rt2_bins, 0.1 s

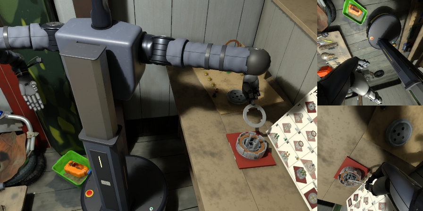R 181 -607 948, -86 -37 -36, 38 0 -92, 0, tips 15 37 125, 18 49 125, 7 45 62, -10 43 56, -22 42 51. L 11 376 912, -63 -77 -9, -1 -11 99, 96, tips 15 12 123, 21 -106 124, 4 -106 125, -13 -107 122, -28 -104 102. Base. Camera -802 -437 1798, 70 19 -69, 25 -97 -1

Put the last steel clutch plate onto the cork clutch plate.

0 111 128 125 123 139 126 255 128 128 128 128 128 128 128 128 128 128 128 128 128 128 128 128 128 128 128 128 128 0 128 128 128 128 128 128 128 128 128 128 128 128 128 128 128 128 128 128
